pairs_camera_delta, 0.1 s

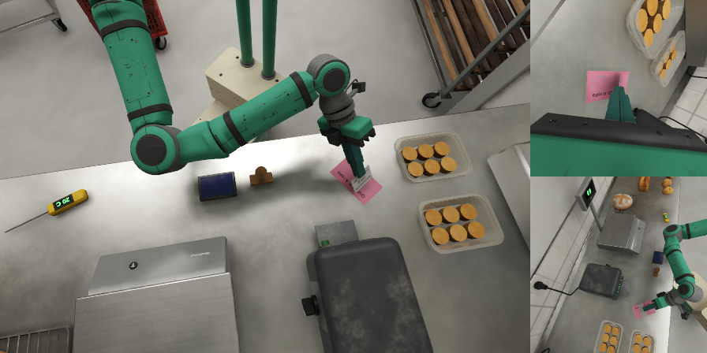R 244 -13 718, 43 71 56, 51 32 -80, 0. Camera 1617, 0 -34 -94

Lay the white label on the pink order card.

position x=+2 y=-3 z=+1 grip=+40
